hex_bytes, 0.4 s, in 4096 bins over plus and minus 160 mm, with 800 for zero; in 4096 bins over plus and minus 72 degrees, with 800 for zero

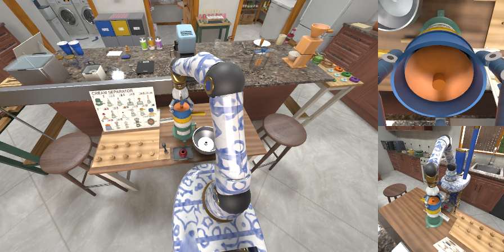R -47 553 542, 0 100 -1, -93 0 37, 111, tips 0 -67 147, 54 30 147, -55 30 147. Base. Head -6 54. Camera 800, 0 81 59, 100 0 0

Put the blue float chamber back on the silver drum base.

80480289A80080080052680080080080E7FA8007F27EE800800800800800800
